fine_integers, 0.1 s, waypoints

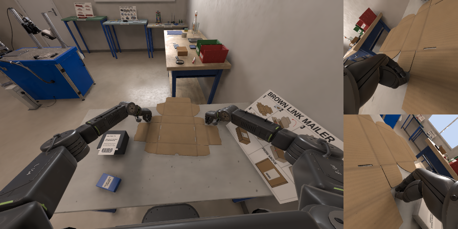R 591 -278 12, 1 0 -100, 92 40 1, 1, tips 11 32 104, 17 45 106, 4 47 105, -10 48 102, -23 49 92. L 640 117 12, 0 0 -100, -68 73 0, 3, tips 12 -32 104, 17 -46 105, 3 -47 105, -11 -48 102, -23 -49 92. Base. Camera 134 -7 610, 67 -5 -74, -7 -100 0
59140,-27844,1234,17244,26191,49,135,1142,3214,10443,1718,4543,10635,363,4675,10525,-1034,4776,10207,-2343,4914,9198,64032,11702,1216,-11453,29249,-20,257,1225,-3156,10420,1721,-4646,10529,292,-4702,10492,-1087,-4778,10243,-2321,-4942,9152,0,0,0

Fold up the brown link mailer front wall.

57939,-27693,1058,17407,26096,-11,252,1243,3136,10474,1807,4921,10638,364,4681,10524,-1033,4742,10207,-2337,4820,9197,63408,11228,1039,-11363,29297,-11,280,1163,-3160,10442,1844,-4696,10565,289,-4764,10476,-1086,-4744,10244,-2376,-4905,9152,-4,9,4
